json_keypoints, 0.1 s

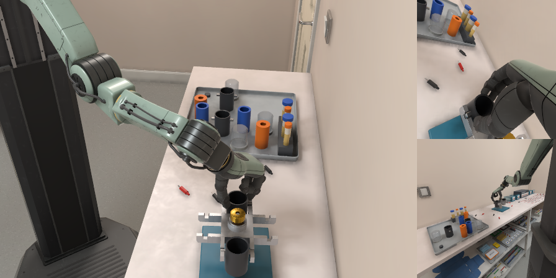R 676 266 130, 0 1 -100, -6 100 1, 44, tips 20 24 148, 30 87 149, 8 87 150, -13 51 68. Base. Camera 1317 -233 883, -68 44 -58, 54 84 0
{"arm": {"points": [675.7, 265.4, 250.2, 677.7, 234.4, 130.0, 674.1, 298.1, 130.4], "thumb": [19.6, 24.2, 148.3], "index": [30.4, 87.1, 149.4], "middle": [7.9, 87.3, 149.7], "ring": [-13.4, 51.3, 67.7]}, "base": [0.0, 0.0, 0.000]}

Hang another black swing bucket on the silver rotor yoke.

{"arm": {"points": [675.5, 265.4, 244.0, 677.4, 241.6, 123.9, 674.6, 291.0, 124.2], "thumb": [20.7, 41.8, 144.6], "index": [29.4, 78.2, 147.6], "middle": [7.8, 77.5, 146.9], "ring": [-13.4, 50.5, 68.1]}}
